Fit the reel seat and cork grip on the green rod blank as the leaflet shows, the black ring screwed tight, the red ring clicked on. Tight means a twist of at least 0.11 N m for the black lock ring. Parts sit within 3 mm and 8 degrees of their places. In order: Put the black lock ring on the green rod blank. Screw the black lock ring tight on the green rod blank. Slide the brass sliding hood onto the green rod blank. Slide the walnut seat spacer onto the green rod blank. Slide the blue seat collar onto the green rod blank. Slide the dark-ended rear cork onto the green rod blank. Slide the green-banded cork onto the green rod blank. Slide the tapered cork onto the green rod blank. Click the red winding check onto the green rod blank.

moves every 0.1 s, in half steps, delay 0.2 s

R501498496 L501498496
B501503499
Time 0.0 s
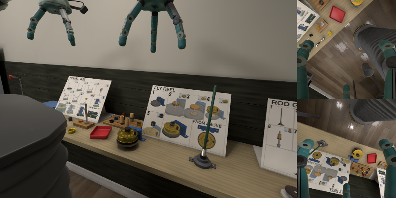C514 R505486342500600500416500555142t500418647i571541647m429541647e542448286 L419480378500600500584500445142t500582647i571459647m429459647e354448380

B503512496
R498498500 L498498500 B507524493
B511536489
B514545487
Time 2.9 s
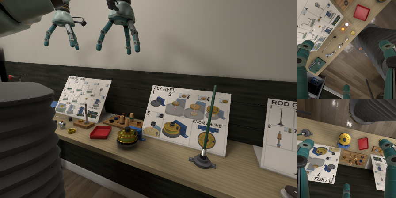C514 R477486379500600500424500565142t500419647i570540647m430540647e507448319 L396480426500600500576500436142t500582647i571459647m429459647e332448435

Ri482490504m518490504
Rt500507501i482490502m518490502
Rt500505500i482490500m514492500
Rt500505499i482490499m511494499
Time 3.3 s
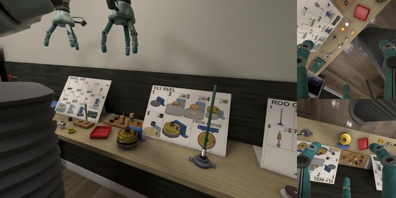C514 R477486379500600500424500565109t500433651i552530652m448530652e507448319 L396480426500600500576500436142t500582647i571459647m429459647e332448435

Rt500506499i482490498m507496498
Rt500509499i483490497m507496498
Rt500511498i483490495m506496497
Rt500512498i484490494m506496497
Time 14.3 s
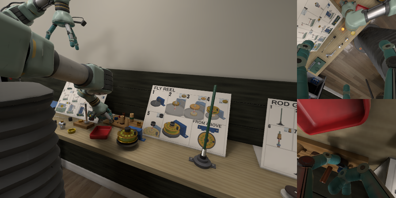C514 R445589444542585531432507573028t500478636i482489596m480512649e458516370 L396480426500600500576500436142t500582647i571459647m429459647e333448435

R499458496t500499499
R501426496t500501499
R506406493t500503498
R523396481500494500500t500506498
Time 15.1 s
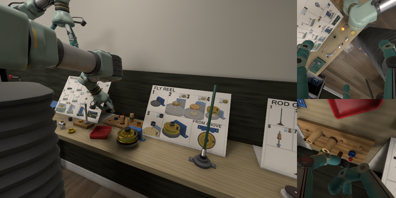C514 R449570441541585533428507569027t500479634i482489596m481513649e467503370 L396480426500600500576500436142t500582647i571459647m429459647e333448435

R604434423500468500500
R604436423500468500500
R604436423500470500500
R604436423498470500500
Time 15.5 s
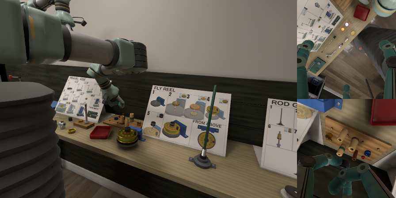C514 R465559429534585540418507556027t500481634i482489596m480515649e489494358 L397480426500600500576500436142t500582647i571459647m429459647e333448435

R606438424498468500500e595464378
R606438424500468500500e584464373
R606436424500468500500
R604438423500470500500
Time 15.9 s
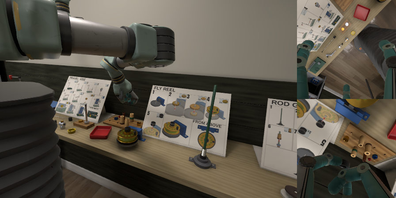C514 R482549417527585545409507541027t500481634i482489596m480515649e507488339 L396480426500600500576500436142t500582647i571459647m429459647e332448435

R604436423500470500500
R606436424500468500500
R606436424500468500500
R606436424500468500500
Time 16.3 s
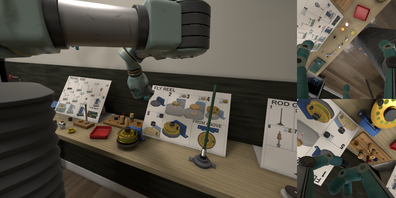C514 R499539405519585549403507524027t500481634i482489596m480515649e519482317 L396480426500600500576500436142t500582647i571459647m429459647e332448435

R604436425500468500500e514478388
R604438425500468500500
R603436427500468500500
R606436426500468500500
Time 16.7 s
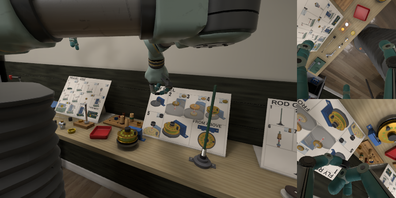C514 R516529393509585551400507506027t500481634i482489596m480515649e523479296 L397480426500600500576500436142t500582647i571459647m429459647e332448435

R606436426500468500500
R604436425500468500500
R603436427500468500500
R601436427500468500500
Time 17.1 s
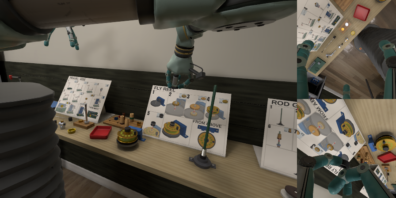C514 R534519381500585552401507488027t500481634i482489596m480515649e524477282 L397480426500600500576500436142t500582647i571459647m429459647e332448435

R601438427500468498500
R601438429500468498500
R596442431500470498500
R573462446500476500500
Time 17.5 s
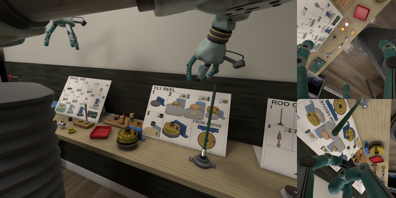C514 R551509369490585551404506471027t500481634i482489596m480515649e523474278 L397480426500600500576500436142t500582647i571459647m429459647e332448435

R549486461500482498500
R524500479
hold
hold
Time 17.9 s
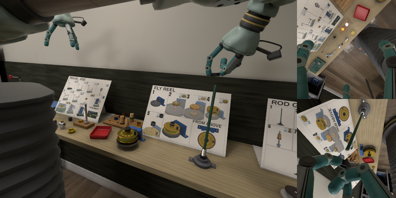C514 R563504360484585550409507459027t500481634i482489596m480515649e522470283 L397480426500600500576500436142t500582647i571459647m429459647e332448435

R499498498
hold
R498498500500500500500
hold
hold
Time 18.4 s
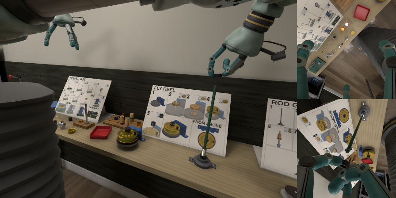C514 R564504360484585549410507458027t500481634i482489596m480515649e522470284 L397480425500600500576500436142t500582647i571459647m429459647e332448435

hold
hold
R494496499
R492496500
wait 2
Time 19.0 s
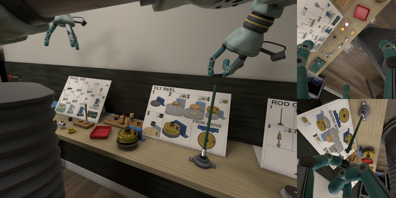C514 R564505360483585549410507458027t500481634i482489596m480515649e522470284 L397480425500600500576500436142t500582647i571459647m429459647e332448435

hold
R496510501
R498522501
R499534504
R500538502
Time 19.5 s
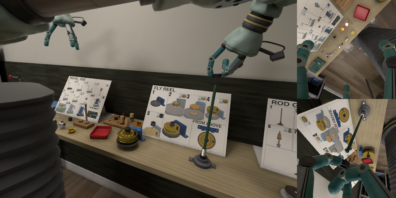C514 R563505360484585550410507458027t500481634i482489596m480515649e522470284 L397480426500600500576500436142t500582647i571459647m429459647e332448435

R498542501
R496546499
R496558499
R496574499
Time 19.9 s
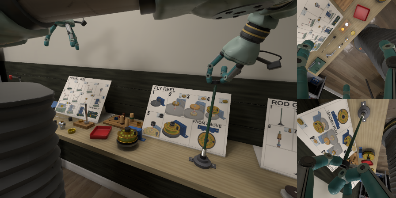C514 R564511361483585549410507457027t500481634i482489596m480515649e523474283 L397480426500600500576500436142t500582647i571459647m429459647e332448435

R498592500
R498604500
R499612498
R497616497
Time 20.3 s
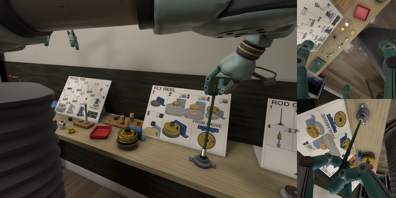C514 R564523361483585549410507457027t500481634i482489596m480515649e524480281 L397480425500600500576500436142t500582647i571459647m429459647e332448435

R497618497
R496618499e502554515
R496618499
R496616499
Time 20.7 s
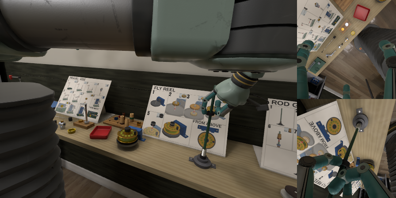C514 R564542361483585549410507457027t500481634i482489596m480515649e524489280 L397480425500600500576500436142t500582647i571459647m429459647e332448435

R496608499
R497594497
R496574499
R496554499
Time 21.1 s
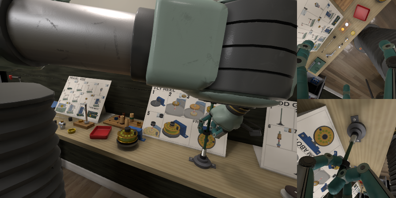C514 R564562361483585549410507457027t500481634i482489596m480515649e524498282 L397480426500600500576500436142t500582647i571459647m429459647e332448435

R498530500
hold
R496502499
hold
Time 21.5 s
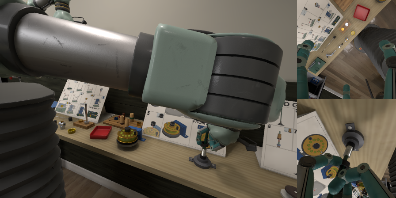C514 R564573361483585549410507458027t500481634i482489596m480515649e523504285 L397480425500600500576500436142t500582647i571459647m429459647e332448435

hold
hold
R499502498
R499506498
R499508498
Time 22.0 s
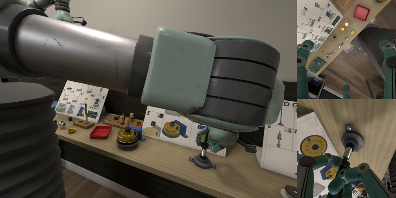C514 R564573361483585550410507458027t500481634i482489596m480515649e523504285 L397480425500600500576500436142t500582647i571459647m429459647e332448435

R497508497
R497508497
R497508497
hold
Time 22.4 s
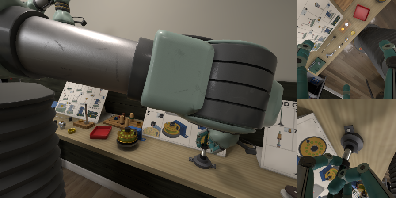C514 R564575360483585550410507458027t500481634i482489596m480515649e523505285 L397480426500600500576500436142t500582647i571459647m429459647e332448435

hold
R498498500
hold
hold
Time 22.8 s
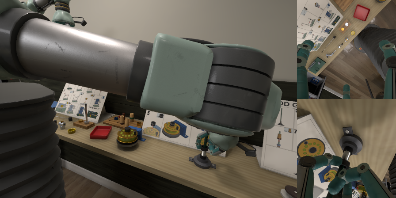C514 R564576360483585550410507458027t500481634i482489596m480515649e523506285 L397480425500600500576500436142t500582647i571459647m429459647e332448435

hold
R496500499
R496506499
R496512499
R496516499
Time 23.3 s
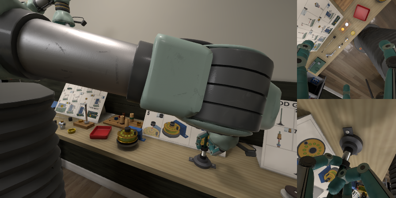C514 R564577360483585549410507458027t500481634i482489596m480515649e523506285 L397480426500600500576500436142t500582647i571459647m429459647e332448435

R496520499
R496520499t500494503
Rt500491503
hold
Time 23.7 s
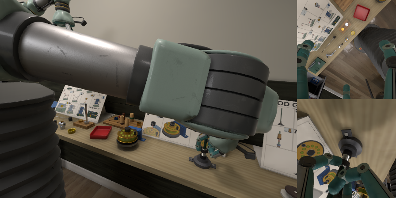C514 R564579360484585550410507458027t500481634i482489596m480515649e523507286 L397480425500600500576500436142t500582647i571459647m429459647e332448435

Rt500497501
Rt500502501
Rt500503500
Rt500503500
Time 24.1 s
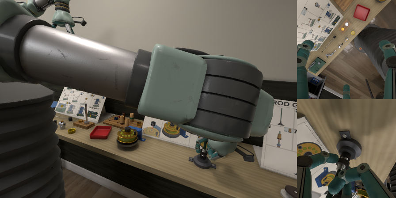C514 R564581360483585550410507457030t500475637i482489596m481513649e523509287 L397480426500600500576500436142t500582647i571459647m429459647e332448435

hold
R498496500
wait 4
R499498498
R500498498
hold
R500498498
hold
hold
Rt500493501m496502500
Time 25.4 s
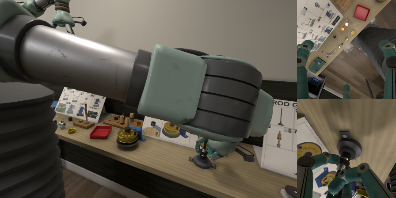C514 R564581360483585550410507457029t500477637i482489596m481513649e523509287 L397480426500600500576500436142t500582647i571459647m429459647e332448435

Rm496502499
hold
Rm496502499
Rm495502500
R496496499m498501501
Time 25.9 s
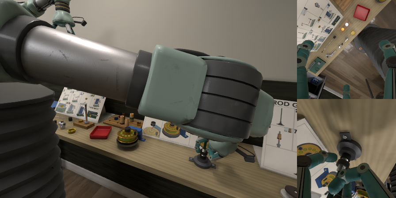C514 R564582360483585549410507458036t500470638i482489596m477516648e523509287 L397480426500600500576500436142t500582647i571459647m429459647e332448435

Rm499499500
Rm500498499
hold
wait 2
R497502489515500500500t500499501
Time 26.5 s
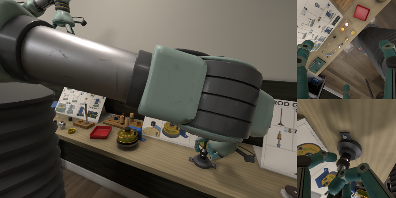C514 R564582360483585550410507458038t500470638i482489596m474515647e523509287 L397480426500600500576500436142t500582647i571459647m429459647e332448435

R498506477529502501500
R500510467539502500500m500500499
R503508466541504500500
R505506472529502499500
R507502481
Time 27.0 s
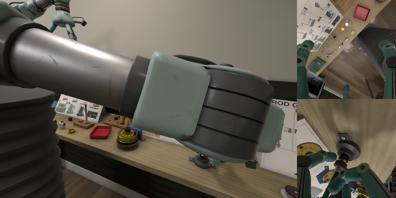C514 R564583358483579559409512459038t500469639i482489596m474515647e522512281 L397480426500600500576500436142t500582647i571459647m429459647e332448435

R507498504
R504496524
R505496538
R507496539
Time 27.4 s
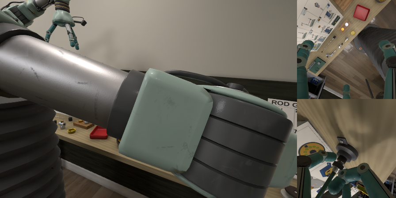C514 R566584355484571569409517462038t500469639i482489596m474515646e520516277 L397480425500600500576500436142t500582647i571459647m429459647e332448435

R511496540m497495501
R509496537m496488501
R484496529m499485500
R452496519m504482497
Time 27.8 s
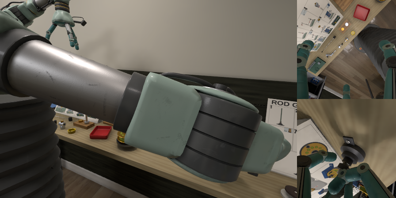C514 R566584361484570569409517461042t500469639i482489596m473523647e520517284 L397480425500600500576500436142t500582647i571459647m429459647e333448435

R440496501m505494498
R455494482m503504499
R471494474502500500500i499502500m501509500
R487496464m499508501
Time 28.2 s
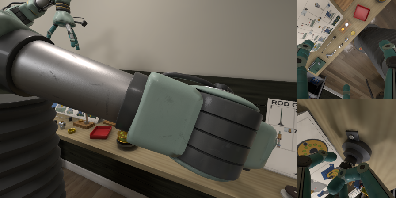C514 R563584364484571569409517462037t500469639i483488595m473505646e521516281 L397480426500600500576500436142t500582647i571459647m429459647e333448435

R488498458t500505497
R487498455t500507497
R502498461i500499500
R532498471m500501500
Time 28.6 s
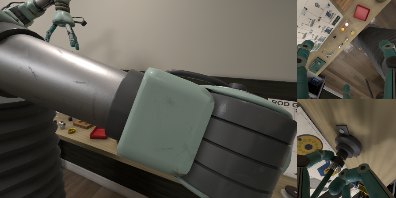C514 R560583360485570569409517462042t500462641i482490595m474514647e520516274 L397480426500600500577500436142t500582647i571459647m429459647e332448435

R546496491
R539496516
R520498534
R512498540
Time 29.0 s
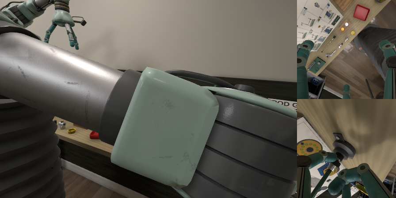C514 R562584355484570569409517462038t500469638i482490595m474515647e520516274 L397480425500600500576500436142t500582647i571459647m429459647e332448435

R511496540m499498500
R513496536m498491500
R496496532m500485499
R465496522m504482497
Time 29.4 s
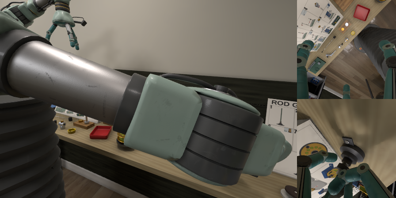C514 R566584360483570569409517461041t500470638i482489595m474522647e520517284 L397480425500600500576500436142t500582647i571459647m429459647e333448435

R440496509m508483495
R447496491m503500499
R465494477i500502501m500508501
R481496468i499502501m498511502
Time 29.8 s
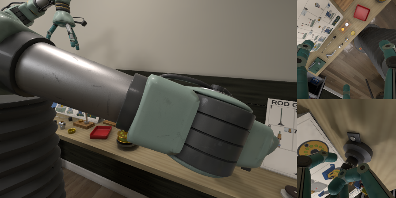C514 R564584365484571569409517462035t500470638i482489595m475505645e520517283 L397480426500600500576500436142t500582647i571459647m429459647e332448435

R488498460i500501500m498508501
R486498457t500506498m498504501
R490498456i500499500
R515498465t500508497
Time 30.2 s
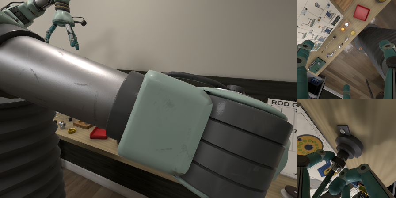C514 R560584361485570569409517462040t500464640i482490595m475513646e520516275 L397480426500600500577500436142t500582647i571459647m429459647e332448435

R539498477
R542496490
hold
hold
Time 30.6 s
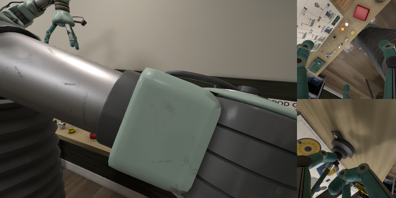C514 R562584354484570569409517462037t500471638i482490595m474515647e520516273 L397480425500600500576500436142t500582647i571459647m429459647e332448435

R500496498
hold
hold
hold
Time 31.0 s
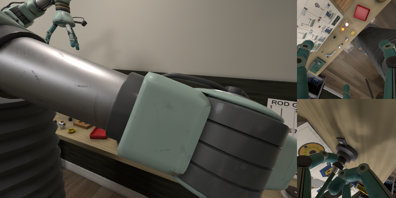C514 R565584355484570569409517462037t500471637i482490595m474515647e520517276 L397480426500600500576500436142t500582647i571459647m429459647e332448435

R500496515
R503496530
R504496540
R506496541
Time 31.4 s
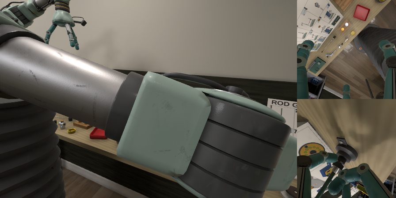C514 R566584355484570569409517462037t500471637i482490595m474515647e520517277 L397480425500600500576500436142t500582647i571459647m429459647e332448435

R511496540m498495500
R509498539m498488500
R484496529m502483498
R452496519m506481496
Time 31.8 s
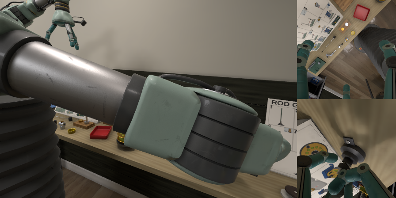C514 R567584361484570569409517461040t500471637i482490595m473522647e520518285 L397480425500600500576500436142t500582647i571459647m429459647e333448435

R440496501m506492497
R454494484m502504500
R469494476i500502501m499510502
R485496463m498510502
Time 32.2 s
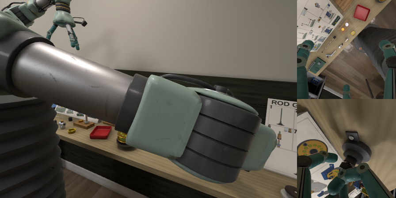C514 R563584364485571569409517462034t500471637i482489595m475504645e520517281 L397480426500600500576500436142t500582647i571459647m429459647e333448435

R488498460
R485498455
R498498460i500499499
R528498470
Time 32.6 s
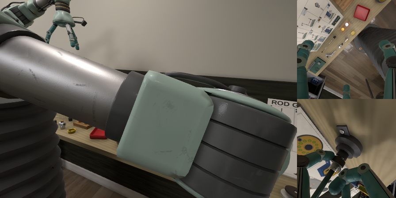C514 R560584360485571569409517462041t500464640i482490596m475514646e520516274 L397480426500600500577500436142t500582647i571459647m429459647e332448435

R544498490
R540496514
R523498533
R513498538
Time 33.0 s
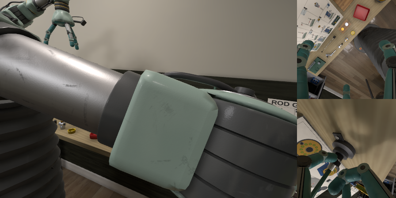C514 R563584355484570569409517462037t500471638i482489595m474515646e520516274 L396480425500600500576500436142t500582647i571459647m429459647e332448435

R511496540m499499500
R513496538m498493500
R498498532m499485499
R469498523m503483498
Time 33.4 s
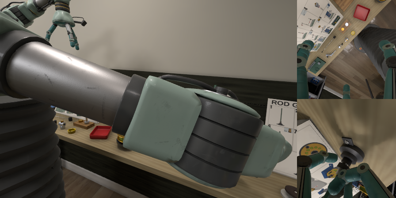C514 R566584360484570569409517461040t500471637i482489595m473522647e520518284 L397480425500600500576500436142t500582647i571459647m429459647e333448435

R441496512m507482496
R444494492m504499499
R462494478i499501501m501507501
R479494470i498503502m499511502
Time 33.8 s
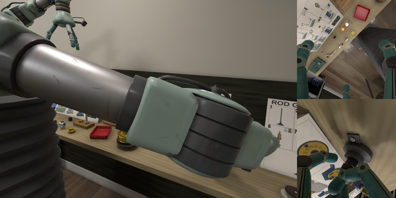C514 R564585365484571569409517462035t500471637i483489594m474505646e520518283 L397480426500600500576500436142t500582647i571459647m429459647e332448435

R487498462i499501501m498508501
R486498457
R489498456i501499500
R511498464
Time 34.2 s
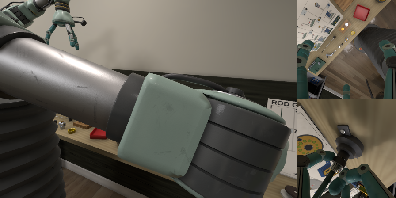C514 R560584361484570569409517462040t500464640i481491596m475513646e520517276 L397480426500600500577500436142t500582647i571459647m429459647e332448435

R538498479
R545496503
R533496525
R517496537
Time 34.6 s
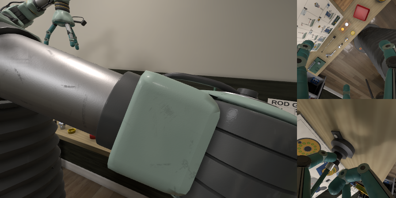C514 R562584355484570569409517462037t500470638i482490596m474515646e520517273 L397480425500600500576500436142t500582647i571459647m429459647e332448435

R511498538
R511496538m499496501
R508498535m499488500
R485498527m502483499
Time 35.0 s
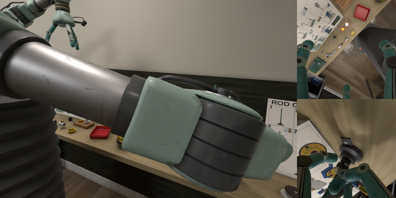C514 R566584358484570569409517462038t500471637i482490596m474520646e520518283 L397480426500600500576500436142t500582647i571459647m429459647e333448435

R452498519m506481496e504490462
R440496501m506492497
R453496484m502504500
R470496474m499510502
